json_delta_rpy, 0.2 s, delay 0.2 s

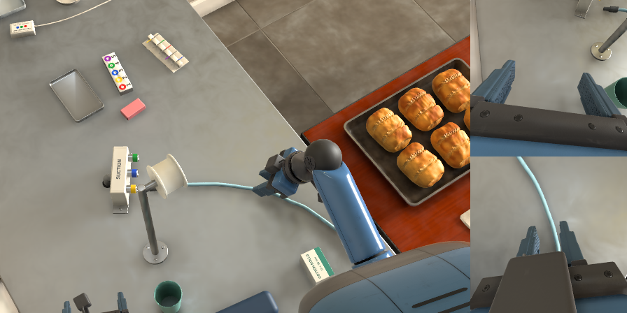R 617 -102 877, 36 39 -85, 72 -69 0, 33. L 471 329 928, 76 -9 -65, -18 -98 -8, 94. Base. Camera -101 271 2426, 45 -19 -87, -38 -92 0

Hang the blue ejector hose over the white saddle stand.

{"right": {"position": {"x": 4.9, "y": -1.7, "z": -16.9}, "rotation": {"roll": 0.0, "pitch": 0.0, "yaw": -0.5}, "grip": 0.32}}
